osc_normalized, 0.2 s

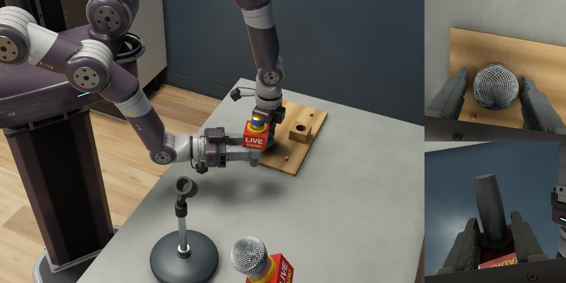R 366 405 134, 46 89 0, -89 46 0, 40. L 268 505 43, 0 -1 -100, -55 83 0, 66. Base. Camera 1093 -115 921, -66 36 -66, 48 88 0

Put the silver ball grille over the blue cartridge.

[0.000, 0.000, 0.000, 0.000, 0.000, 0.000, 0.37, -0.002, 0.002, -0.018, 0.000, 0.000, 0.000, -0.40, 0.000, 0.000, 0.000]
